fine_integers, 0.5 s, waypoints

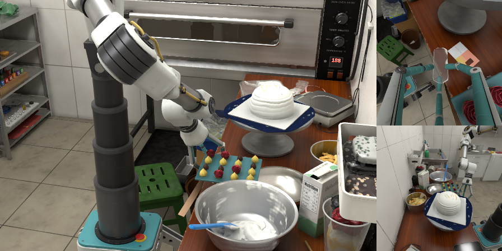R 360 -131 811, 28 46 -84, 52 -81 -27, 35, tips 0 -23 199, 21 12 199, -21 12 200. Base. Camera 475 -1476 1628, -12 88 -46, 99 13 -1
36009,-13142,81076,-26002,-6702,-5650,3461,0,-2300,19934,2115,1197,19923,-2050,1210,19969,0,0,0

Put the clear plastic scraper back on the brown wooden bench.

35767,-13580,82274,-26003,-6699,-5656,1790,0,-1574,19937,1353,808,19936,-1212,743,19959,0,17,1
